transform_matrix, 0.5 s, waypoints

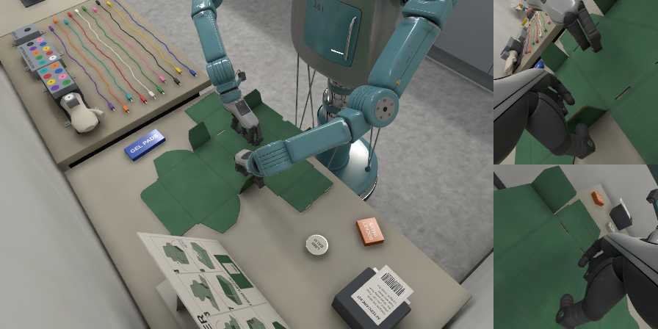R 489 8 838, 17 0 -98, -2 100 0, 33, tips 15 14 109, 16 81 111, 7 43 74. L 577 126 841, 7 0 -100, -1 100 0, 22, tips 17 -21 107, 17 -73 108, 6 -44 74. Base. Camera 907 596 1700, -34 -48 -81, -75 65 -8
right matrix: -0.984 -0.022 0.174 0.489 -0.022 1.000 0.001 0.008 -0.174 -0.003 -0.985 0.838; gripper: 0.033; thumb: 0.015 0.014 0.109; index: 0.016 0.081 0.111; middle: 0.007 0.043 0.074
left matrix: -0.997 -0.011 0.073 0.577 -0.011 1.000 0.000 0.126 -0.073 -0.001 -0.997 0.841; gripper: 0.022; thumb: 0.017 -0.021 0.107; index: 0.017 -0.073 0.108; middle: 0.006 -0.044 0.074
base: 0.000 0.000 0.000

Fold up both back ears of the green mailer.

right matrix: -0.984 -0.022 0.178 0.489 -0.021 1.000 0.009 0.007 -0.178 0.005 -0.984 0.837; thumb: 0.016 0.013 0.109; index: 0.016 0.080 0.111
left matrix: -0.998 -0.016 0.068 0.584 -0.016 1.000 0.002 0.125 -0.068 0.001 -0.998 0.842; gripper: 0.021; thumb: 0.017 -0.023 0.107; index: 0.017 -0.071 0.108; middle: 0.006 -0.044 0.073
